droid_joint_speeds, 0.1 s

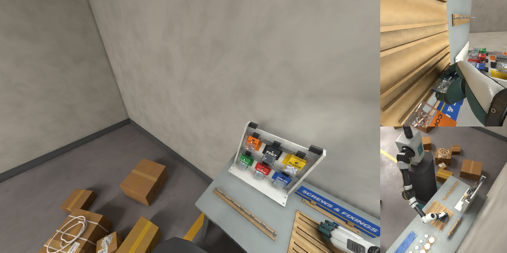R joints 13 41 47 -88 59 26, 485 -456 33, 65 -19 -74, 8 98 -18, 40, tips 16 20 124, 21 71 125, 4 80 126, -12 76 122, -28 74 110. Torso joints 439. Base. Camera 70 32 751, 72 35 -60, 43 -90 0

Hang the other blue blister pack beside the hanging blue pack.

[-0.07, 0.08, 0.20, 0.01, 0.02, 0.17, 0.74, 0.000, 0.000, 0.000, 0.000, -0.011, 0.002, 0.000, 0.000, 0.000, 0.000, 0.000, 0.000, 0.000, 0.000, 0.000, 0.000, 0.000, 0.000, 0.00]
